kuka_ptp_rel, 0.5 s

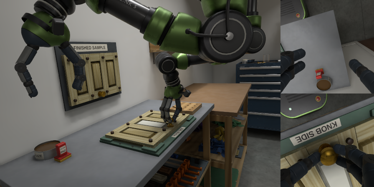R joints -41 -6 93 -16 -108 -36, 336 -15 52, 7 23 -97, 25 94 24, 20, tips 0 -18 144, 12 18 146, -12 20 146. L joints 28 -4 127 -25 -90 -147, 390 440 272, 0 0 -100, 36 93 0, 74, tips 0 46 146, 12 -45 147, -12 -45 146. Torso joints 836. Base. Camera 3 678 320, 56 -81 -19, -83 -55 -9

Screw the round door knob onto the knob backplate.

R: PTP_REL {A1 2.16, A2 -0.23, A3 0.20, A4 27.15, A5 3.09, A6 64.53}
R: GRIP(5.5)
L: GRIP(74.3)
